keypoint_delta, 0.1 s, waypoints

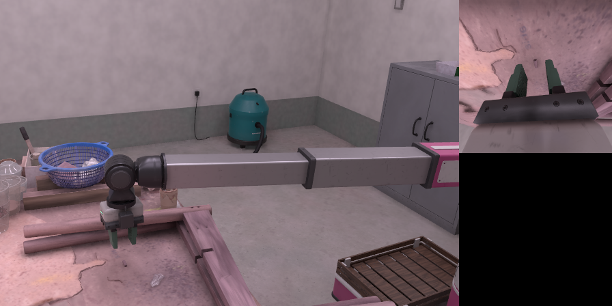R -237 643 987, 0 100 0, 88 0 47, 35. Camera 707, 2 37 93, 100 -5 0

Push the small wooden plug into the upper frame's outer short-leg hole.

R498518498502500500502500499
